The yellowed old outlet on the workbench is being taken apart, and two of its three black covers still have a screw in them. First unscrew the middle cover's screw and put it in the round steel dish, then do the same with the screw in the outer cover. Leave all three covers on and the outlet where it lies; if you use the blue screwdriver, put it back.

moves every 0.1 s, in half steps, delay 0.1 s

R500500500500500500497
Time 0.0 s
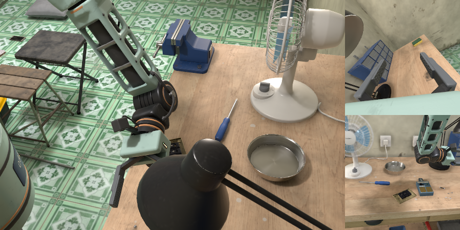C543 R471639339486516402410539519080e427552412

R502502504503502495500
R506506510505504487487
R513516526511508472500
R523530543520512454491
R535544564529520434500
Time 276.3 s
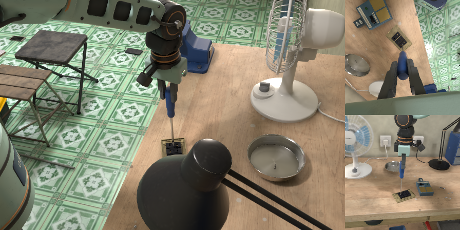C543 R485652419500600500417500555019e421548365

R497498505500660500500e485462558
R499498506500660500500
R499498506500660500500e486470557
R501498505500660500500
R501498505500660500500e488478558
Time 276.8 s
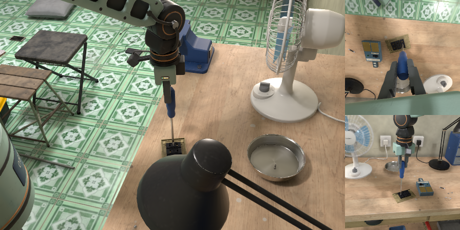C543 R484652420500600500511500599019e417541376

R502496504498660499500
R503498502498660499500e489482556
R505498503500660500500
R506498501500660500500
R507498500500660500500e491490552
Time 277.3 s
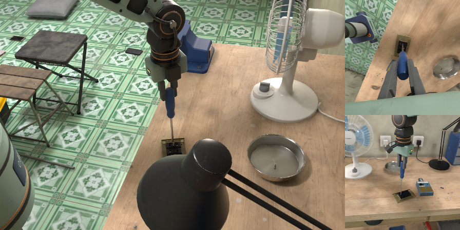C543 R485652421500600500597500525019e415537390

R504498500498654499500
R503498499498612499500
R501500498498564499500
R500508500
R498514499500508500500
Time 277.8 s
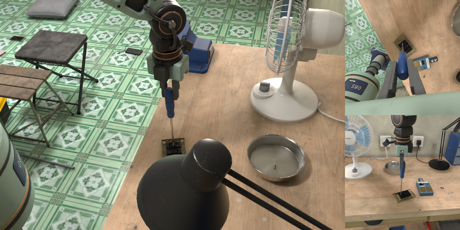C543 R486652421500600500590500457019e413536397

hold
R500508500
hold
hold
hold
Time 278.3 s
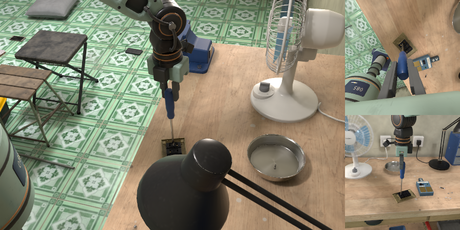C543 R486652421500600499589500455019e414536397

R498508499
R498506499
R498500499
R498498499
hold
R499500502
hold
R499504502
R500506500
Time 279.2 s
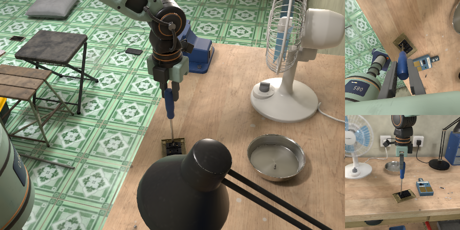C543 R486652421500600499589500455019e414536397

R500508500
hold
hold
R498512499
R499516497501492498500
R497518498500450500500e512508475
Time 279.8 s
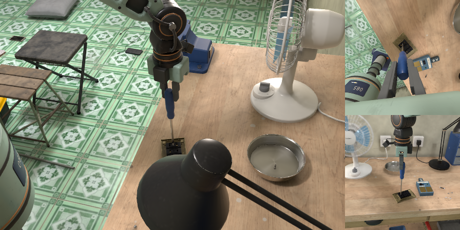C543 R486653421500600499589500455019e414536397

R497518498500402500500
R496518500500362500500
R495518497502342501500
R493518496502336501500e516520440
R493518496500334500500e516524436
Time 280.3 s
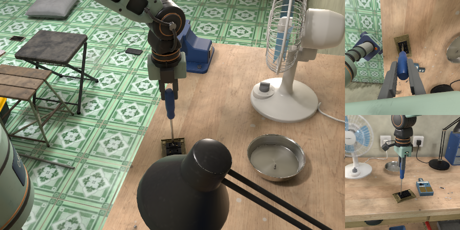C543 R485653421500600500597500525019e416537389

R496518495500334500500e517528434
R497518494499334502500e519530435
R498518492501334503500e521534436
R500518493501334503500e522536434
R500518493501334503500e520540433
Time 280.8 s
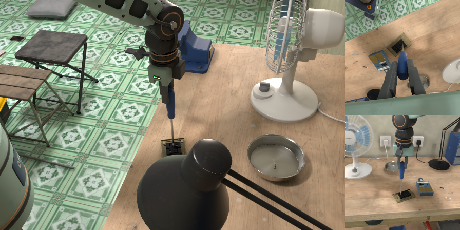C543 R484653421500600500519500598019e418542377

R500518493500332500500e522544434
R501518494499332502500e521548436
R504518493499334502500e522552439
R506518494501334503500e522556441
R506518494501334503500e523558444
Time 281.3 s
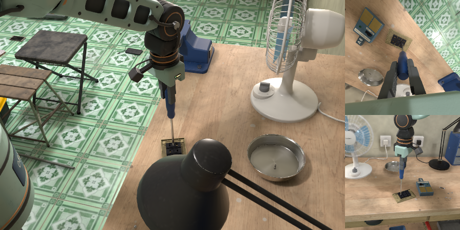C543 R485653420501600500427501568019e421547367

R505518496500334500500e524558447
R505518499500334500500e524560449
R505518499500334500500e524562454
R506518501499334502500e523564460
R506518501499334502500e522564462
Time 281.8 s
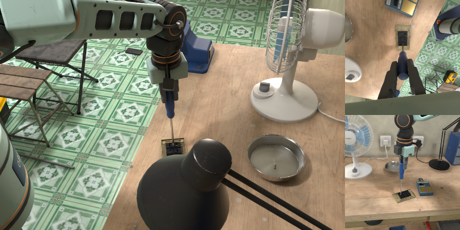C543 R486653420500600500411500454019e425559355

R503518502500334500500e520562465
R503518502500334500500e519562467
R501518503500334500500e517560471
R501518503500334500500e517560475
R500518504500342500500e515554478
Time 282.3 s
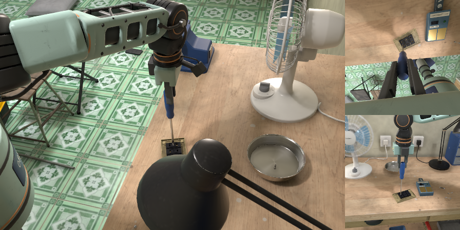C543 R486653420500600500492500400019e428568351

R501518503500384500500
R500518500500432500500
hold
hold
hold
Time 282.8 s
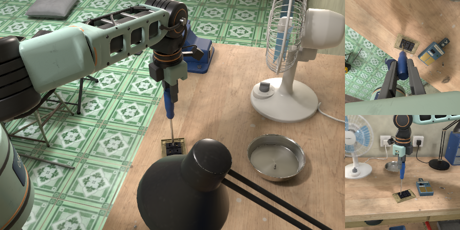C543 R486652421500600500560500420019e429574348

hold
R501518498500512500500
R502518497500524500500
R502510497500526500500
R501502498
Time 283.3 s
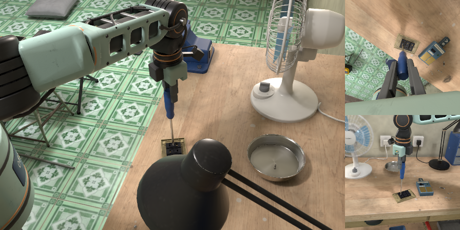C543 R486652421500600500556500417019e429573348

R501494498
R501490498500510500500
R501490498500550500500e494484503
R499492497500596500500e492472509
R500496496500636500500e488460516
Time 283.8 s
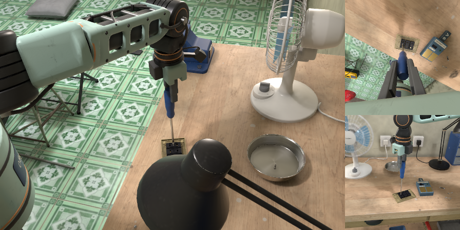C543 R486652421500600500540500408019e429572349

R499498495500652500500
R499498495500658500500e483450525
R496498495500660500500
R496498495500660500500e483450529
R495498497498660499500
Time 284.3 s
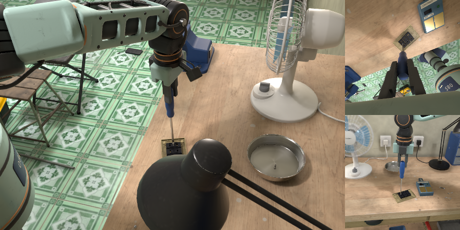C543 R486651420500600500442500419019e426563353

R495498497498660499500e482450536
R494498499500660500500
R494498499500660500500
R494498499500662500500e482450547
R495496501500662500500
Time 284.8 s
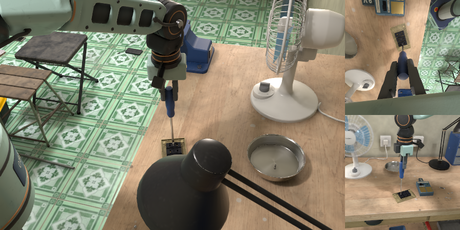C543 R485652419500600500401500514019e422553360

R495498504500662500500e482456552
R495498504500660500500
R497498505500660500500e484464556
R497498505500660500500
R499498506500660500500e486470557
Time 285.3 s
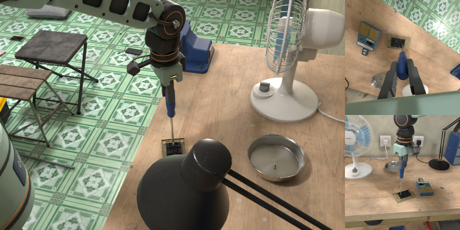C543 R484651420500600500468500595019e419544371

R500498504498660499500
R501498505498660499500
R504496505498660499500e489480556
R504498505500660500500
R505498503501660498500
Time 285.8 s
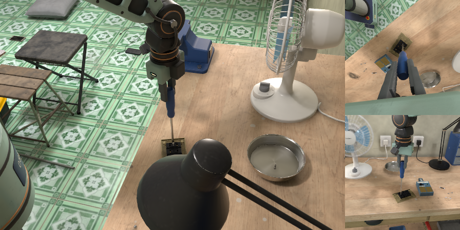C543 R485651421500600500570500572019e416538383

R504498500501660498500
R504496500500660500500e490488554
R505498499500652500500
R505500499500612500500
R503502499
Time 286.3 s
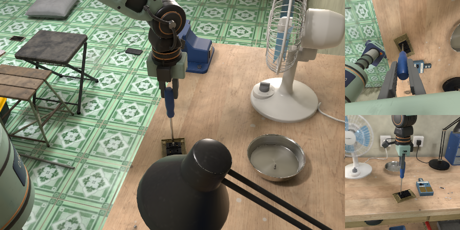C543 R486651421500600500596500473019e414536394

R500508500
R498512499500508500500
R498512499
hold
hold
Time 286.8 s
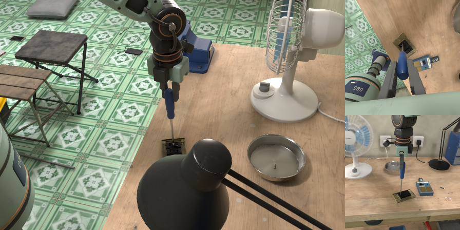C543 R486652421500600500589500455019e414536397

hold
R500512500
R500518500500490500500
R497520501500450500500e513510477
R496520500500400500500e516512461
R494520499500360500500e517516447
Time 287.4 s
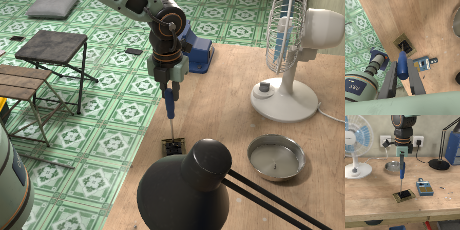C543 R486653421500600500594500466019e414536396

R493520496502342501500e515518442
R493520496500336500500e516522440
R493520496499334502500e517524438
R494520494499334502500e518526437
R497520494501334503500e521530436
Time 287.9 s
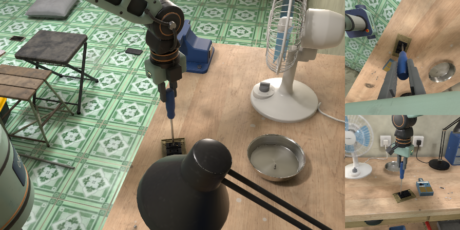C543 R485652421501600500576500565019e416538386

R498520492501334503500e520534433
R498520492501334503500e522538434
R500520493499332502500e522542434
R500520493499332502500e522544434
R502520492499332502500e523550437
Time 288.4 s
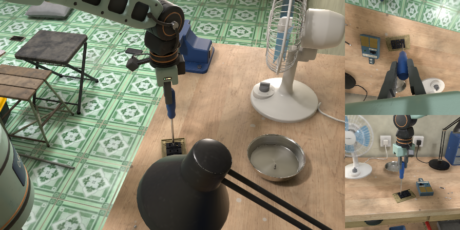C543 R484652420501600500475501597019e419543374

R504520493501334503500e523552437
R504520493501334503500e523556440
R505520496501334503500e523558444
R505520496499334502500e524560447
R505520499499334502500e523562451
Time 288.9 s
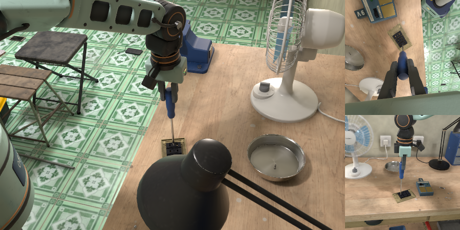C543 R485652419501600500400501508019e423553361

R505520499499334502500e522564453
R504520500499334502500e522564457
R504520500501334503500e522564462
R503520502499334502500e521564464
R503520502501334503500e521564468
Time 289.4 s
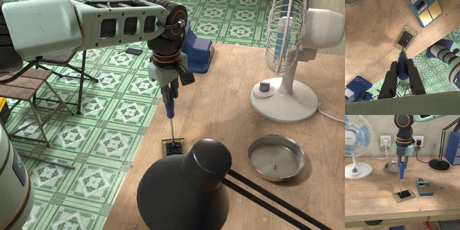C543 R486652420500600500450500414019e426564353

R501520503500334500500e519562472
R501520503500334500500e518560473
R498520503500342500500e516556477
R499520502499384502500
R500520500499432502500
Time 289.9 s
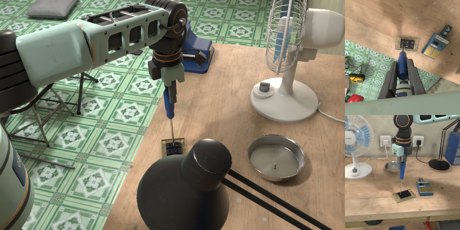C543 R486652421501600500545499410019e429572349

hold
hold
hold
hold
hold
hold
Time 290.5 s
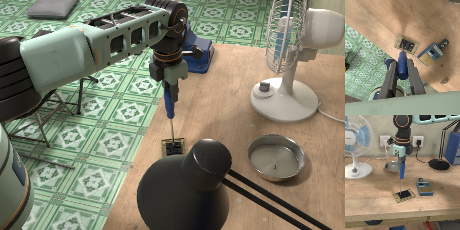C543 R486652421500600500561499421019e430574348

hold
hold
hold
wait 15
R499508497
R501496498502500501500
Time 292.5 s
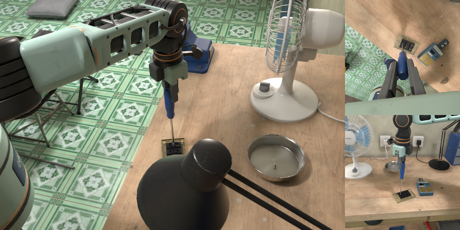C543 R486652421500600500561499421019e430574348

R503480499502510501500
R508466502503528499500
R517466510505564499500e496478511
R528478516508602498500e499478518
R536492521512630500500e502480524
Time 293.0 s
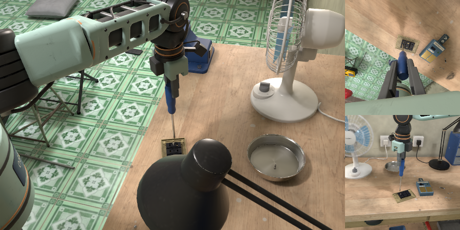C543 R488648422500600502545501411019e429571349

R540498523513642501500e502476529
R539500525514646504500e504478530
R537502524516648505500e504478530
R537502524517650507500
R536504525517650510500
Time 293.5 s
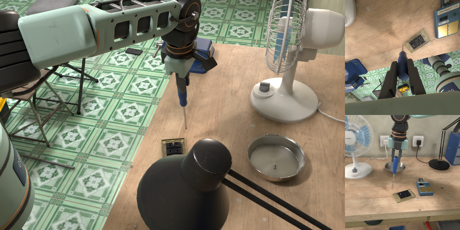C543 R495649426504600509452509413019e429567354

R535504527520650514500e502478536
R534504529522648515500e505482535
R535504527522648517500e505484535
R534502529521646519500e505482540
R533504531522646522500e506482542
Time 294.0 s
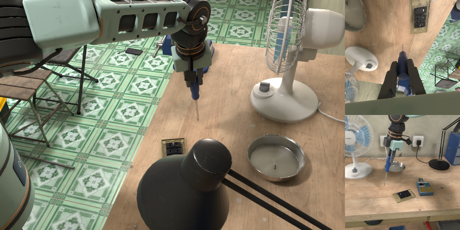C543 R503650433507598518400506508019e430562363

R535504532524646523500e506484545
R535504532526646527500
R537504533527646529500
R537504535528644532500
R537504535529644533500e509494549
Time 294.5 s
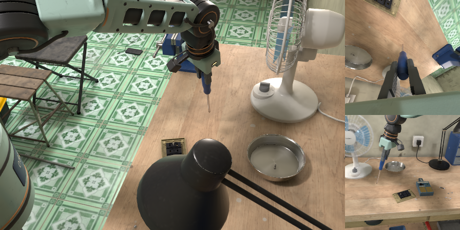C543 R509651438510596525445485582019e431560370

R537504535528642535500e510498547
R540504535530642536500e511502545
R543504534533640540500
R542504536533640542500
R543504534534640545500
